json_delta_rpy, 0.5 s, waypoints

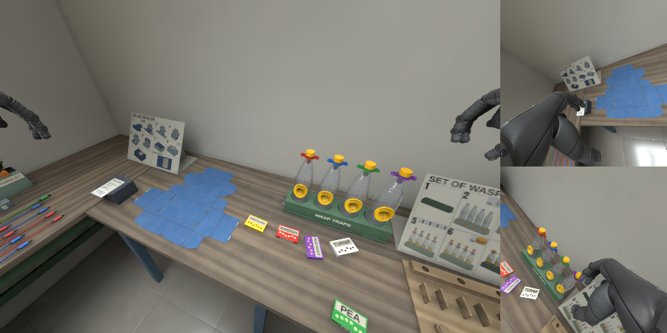R 378 -434 484, 0 0 -100, 100 -8 0, 48, tips 15 15 124, 24 78 125, 6 79 126, -10 40 66, -21 39 59. L 374 445 483, 0 0 -100, -100 -10 0, 86, tips 15 4 124, 23 -97 126, 6 -97 125, -10 -40 66, -21 -39 59. Base. Head 0 36. Camera 80 0 648, 81 0 -59, 0 -100 0

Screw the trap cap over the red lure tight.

{"right": {"position": {"x": 2.2, "y": -1.3, "z": -0.6}, "thumb": {"thumb_x": 0.1, "thumb_y": -0.3, "thumb_z": 0.0}, "middle": {"middle_x": 0.0, "middle_y": 0.2, "middle_z": 0.0}, "ring": {"ring_x": 0.0, "ring_y": 0.0, "ring_z": 0.1}, "little": {"little_x": -0.4, "little_y": -0.2, "little_z": -0.3}}, "left": {"position": {"x": 2.3, "y": -1.0, "z": -0.1}, "grip": 0.90, "index": {"index_x": 0.0, "index_y": -0.2, "index_z": 0.0}, "middle": {"middle_x": 0.0, "middle_y": -0.2, "middle_z": 0.0}, "ring": {"ring_x": -0.1, "ring_y": 0.0, "ring_z": -0.3}, "little": {"little_x": 0.0, "little_y": 0.1, "little_z": -0.3}}, "head": {"pan": 0.1, "tilt": 0.1}}
